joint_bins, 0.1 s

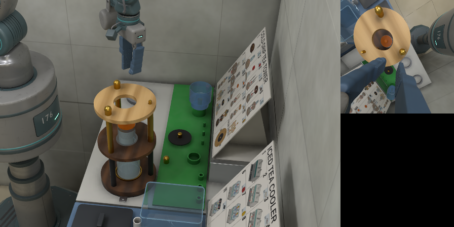R joints -5 10 113 -3 59 -53, 468 28 389, -3 -4 -100, -86 51 0, 29. Torso joints 238. Base. Camera 1069 -1076 1213, -30 72 -63, 92 40 2

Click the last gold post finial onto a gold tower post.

123 142 116 122 132 132 89 128 128 128 128
